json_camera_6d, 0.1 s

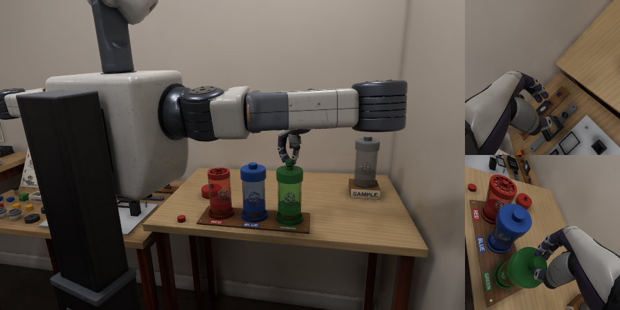R 188 13 1061, 6 95 30, -52 -23 82, 21, tips 14 27 124, 25 61 126, 5 64 125, -10 42 56, -22 41 51. L -390 -96 1359, 5 95 31, -49 30 -82, 32, tips 15 -24 124, 24 -70 125, 6 -70 125, -10 -40 66, -22 -39 60. Base. Camera 1391, -5 -95 -30
{"right": {"position": [0.188, 0.013, 1.061], "rotation": [-0.854, 0.204, -0.478, -0.516, -0.232, 0.824], "gripper": 0.021, "thumb": [0.014, 0.027, 0.124], "index": [0.025, 0.061, 0.126], "middle": [0.005, 0.064, 0.125], "ring": [-0.010, 0.042, 0.056], "little": [-0.022, 0.041, 0.051]}, "left": {"position": [-0.390, -0.096, 1.359], "rotation": [0.872, 0.107, -0.478, -0.487, 0.297, -0.821], "gripper": 0.032, "thumb": [0.015, -0.024, 0.124], "index": [0.024, -0.070, 0.125], "middle": [0.006, -0.070, 0.125], "ring": [-0.010, -0.040, 0.066], "little": [-0.022, -0.039, 0.060]}, "base": [0.000, 0.000, 0.000]}

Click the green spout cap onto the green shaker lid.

{"right": {"position": [0.187, 0.022, 1.065], "rotation": [-0.854, 0.204, -0.478, -0.516, -0.232, 0.824], "gripper": 0.006, "thumb": [0.019, 0.059, 0.112], "index": [0.021, 0.042, 0.119], "middle": [0.005, 0.049, 0.119], "ring": [-0.010, 0.043, 0.055], "little": [-0.021, 0.041, 0.052]}, "left": {"position": [-0.391, -0.096, 1.359], "rotation": [0.872, 0.107, -0.478, -0.487, 0.297, -0.821], "gripper": 0.031, "thumb": [0.015, -0.024, 0.124], "index": [0.024, -0.070, 0.125], "middle": [0.006, -0.071, 0.125], "ring": [-0.010, -0.040, 0.066], "little": [-0.021, -0.039, 0.060]}, "base": [0.000, 0.000, 0.000]}
